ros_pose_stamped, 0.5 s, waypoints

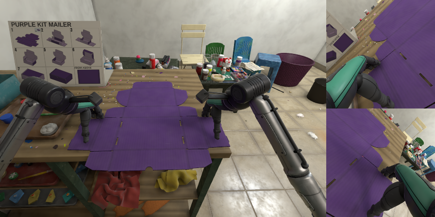R 573 -183 819, -8 1 -100, 99 8 -8, 96, tips 15 -12 123, 21 106 124, 5 105 125, -13 107 122, -28 104 102. L 570 226 818, -7 0 -100, -99 8 7, 96, tips 15 12 123, 21 -106 124, 4 -106 125, -13 -107 122, -28 -104 102. Base. Head -2 26. Camera 198 -2 1205, 77 -3 -64, -3 -100 1
right_pose: {position: {x: 0.5734, y: -0.1834, z: 0.8192}, orientation: {x: -0.677, y: -0.735, z: 0.026, w: 0.032}}
right_gripper: {position: 0.0960}
right_thumb: {thumb_x: 0.0150, thumb_y: -0.0121, thumb_z: 0.1230}
right_index: {index_x: 0.0211, index_y: 0.1060, index_z: 0.1241}
right_middle: {middle_x: 0.0047, middle_y: 0.1050, middle_z: 0.1253}
right_ring: {ring_x: -0.0125, ring_y: 0.1067, ring_z: 0.1216}
right_little: {little_x: -0.0281, little_y: 0.1044, little_z: 0.1022}
left_pose: {position: {x: 0.5703, y: 0.2258, z: 0.8181}, orientation: {x: 0.678, y: -0.734, z: -0.026, w: 0.026}}
left_gripper: {position: 0.0960}
left_thumb: {thumb_x: 0.0151, thumb_y: 0.0121, thumb_z: 0.1230}
left_index: {index_x: 0.0208, index_y: -0.1056, index_z: 0.1241}
left_middle: {middle_x: 0.0042, middle_y: -0.1064, middle_z: 0.1247}
left_ring: {ring_x: -0.0125, ring_y: -0.1069, ring_z: 0.1215}
left_little: {little_x: -0.0281, little_y: -0.1044, little_z: 0.1022}
base: {forward: 0.0000, left: 0.0000, turn_left: 0.000}
head: {pan: -0.028, tilt: 0.449}

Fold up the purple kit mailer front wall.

right_pose: {position: {x: 0.5196, y: -0.2086, z: 0.8162}, orientation: {x: -0.677, y: -0.734, z: 0.033, w: 0.039}}
right_thumb: {thumb_x: 0.0149, thumb_y: -0.0119, thumb_z: 0.1231}
right_index: {index_x: 0.0211, index_y: 0.1056, index_z: 0.1243}
right_middle: {middle_x: 0.0035, middle_y: 0.1015, middle_z: 0.1262}
left_pose: {position: {x: 0.5173, y: 0.2019, z: 0.8153}, orientation: {x: 0.675, y: -0.737, z: -0.036, w: 0.035}}
left_thumb: {thumb_x: 0.0151, thumb_y: 0.0120, thumb_z: 0.1231}
left_index: {index_x: 0.0218, index_y: -0.1045, index_z: 0.1249}
left_middle: {middle_x: 0.0044, middle_y: -0.1016, middle_z: 0.1262}
base: {forward: -0.0001, left: 0.0000, turn_left: 0.000}
